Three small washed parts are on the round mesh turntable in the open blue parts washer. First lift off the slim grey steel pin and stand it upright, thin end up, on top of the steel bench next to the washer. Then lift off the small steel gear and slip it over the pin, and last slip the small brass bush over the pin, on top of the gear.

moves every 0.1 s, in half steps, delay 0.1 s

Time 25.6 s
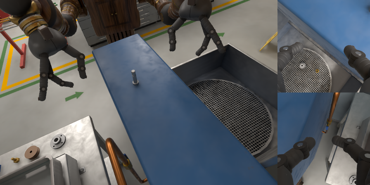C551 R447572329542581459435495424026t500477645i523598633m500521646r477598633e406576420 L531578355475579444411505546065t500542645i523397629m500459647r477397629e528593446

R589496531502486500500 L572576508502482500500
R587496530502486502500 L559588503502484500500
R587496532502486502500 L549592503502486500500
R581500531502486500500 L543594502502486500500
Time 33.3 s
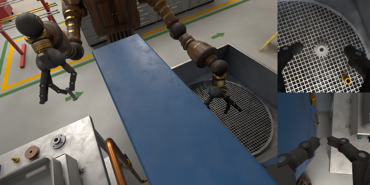C551 R420599341527581448414496448009t500486644i523587641m500512646r477587641e395615426 L580686357500582443400499499066t500543645i523397629m500459647r477397629e542628467

R455592525502524500500
R455592525502524500500
R455592525502522502500
R455590525502520502500
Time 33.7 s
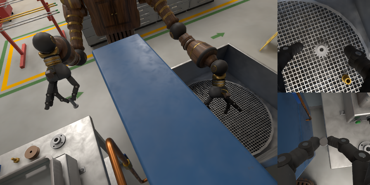C551 R410620346517581444406496465009t500486644i523587641m500512646r477587641e389633436 L580686357500582443400499499066t500543645i523397629m500459647r477397629e542628467

R455590525502522500500
R454592522502522500500
R454594520502524500500
R455592518502526500500
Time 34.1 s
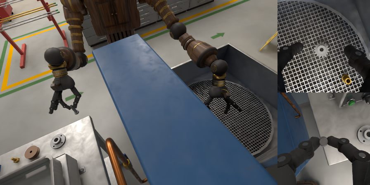C551 R398644352506582443401496484009t500486644i523587641m500512646r477587641e381649451 L580686358500582443400499499066t500543645i523397629m500459647r477397629e542628467

R456592514502526500500
R458592513502526500500
R460592511502524502500
R465588508502522502500
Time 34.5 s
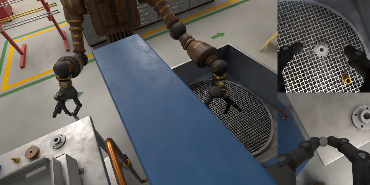C551 R389662355496583445400496501009t500486644i523587641m500512646r477587641e377655459 L580686358500582443400499499066t500543645i523397629m500459647r477397629e542628467

R476578507500514500500
R488566506500506500500
R495558503
R500552502
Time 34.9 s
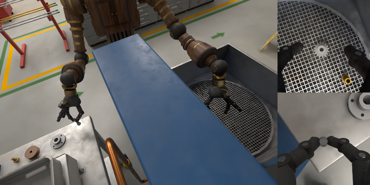C551 R385679356490583446401495510009t500486644i523587641m500512646r477587641e375659466 L580686357500582443400499499066t500543645i523397629m500459647r477397629e542628467

R500538502
R500524502
R500516500
R500514500
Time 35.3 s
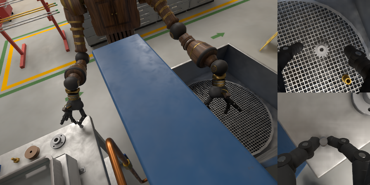C551 R385687356490583446401495510009t500486644i523587641m500512646r477587641e376660469 L580686357500582443400499499066t500543645i523397629m500459647r477397629e542628467

R500508500
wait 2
Rt500504499m500494498
Rt500499500m500499500
Rt500498500m500501500
Rt500497500m500503500
Rt500496500m500504500
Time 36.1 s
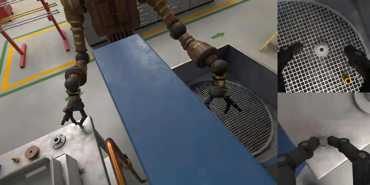C551 R385689356490583446401495510011t500484644i523587641m500513646r477587641e376660469 L580686358500582443400499499066t500543645i523397629m500459647r477397629e542628467

Rm500504500
Ri500505497m500504500r500505497
Rt500498500i500508494m500503500r500508494
Ri500511492r500511492
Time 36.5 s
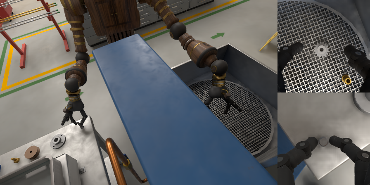C551 R385689356490583446401495510019t500481645i523589640m500518646r477589640e376661470 L580686357500582443400499499066t500543645i523397629m500459647r477397629e542628467

Ri500511492r500511492
R500490502500498500500t500499500i500508493m500501500r500508493
R500476502498496500500i500505496r500505496
R500454500498492500500i500504496r500504496
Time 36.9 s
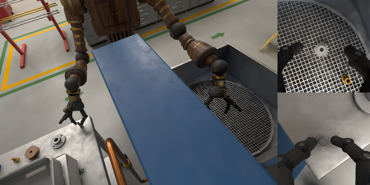C551 R385688356490583446401495510022t500480645i523599632m500519646r477599632e376660469 L580686357500582443400499499066t500543645i523397629m500459647r477397629e542628467

R500432498500488500500i500504496r500504496
R506420483498486500500i500504496r500504496
R515422462498484500500i500502498r500502498
R525430444498484500500
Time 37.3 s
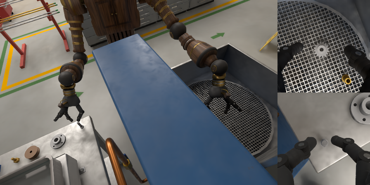C551 R386672353496582443400495500023t500479645i523599632m500519646r477599632e373656462 L580685358500582443400499499066t500543645i523397629m500459647r477397629e542628467

R529436435498484500500
R532438431498484500500
R532440431498484500500i500502498r500502498
R529442435498484500500
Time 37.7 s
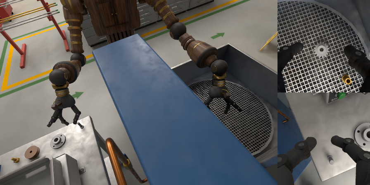C551 R392660340503582443401495489023t500479645i523598633m500519646r477598633e378649450 L580686357500582443400499499066t500543645i523397629m500459647r477397629e542628467

R526444438498486500500
R522454450498488500500i500502498r500502498
R516468467498492500500
R508482481498496500500
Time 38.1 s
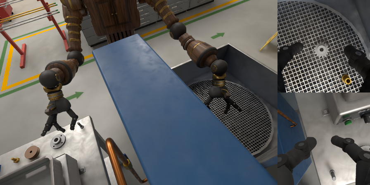C551 R398648327509581443403495478023t500479645i523596635m500519646r477596635e383636438 L580686358500582443400499499066t500543645i523397629m500459647r477397629e542628467

hold
Ri500505496r500505496
hold
hold
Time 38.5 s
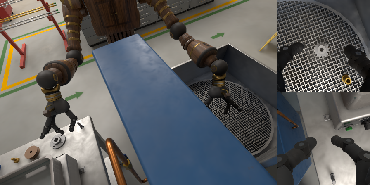C551 R399646324510581442403495476023t500479645i523596635m500519646r477596635e384633436 L580686358500582443400499499066t500543645i523397629m500459647r477397629e542628467

Ri500504496r500504496 L500502500
R500498500i500503497r500503497 L500506500
Ri500503497r500503497e501508496 L500510502e500514500
Re501514494 L500516502e500524502
